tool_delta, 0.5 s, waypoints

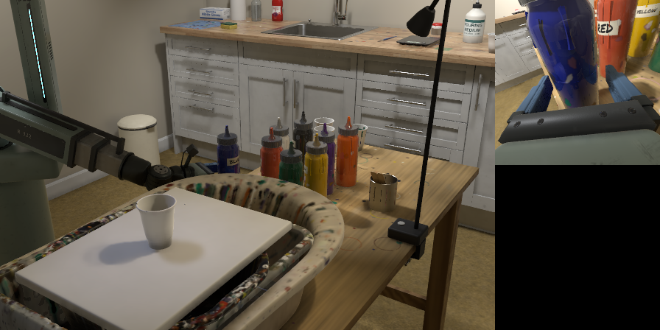R -69 636 1464, 88 14 46, 47 0 -88, 92. Camera 703, -1 39 92, 100 3 0

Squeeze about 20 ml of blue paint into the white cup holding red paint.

R500500517499501500494
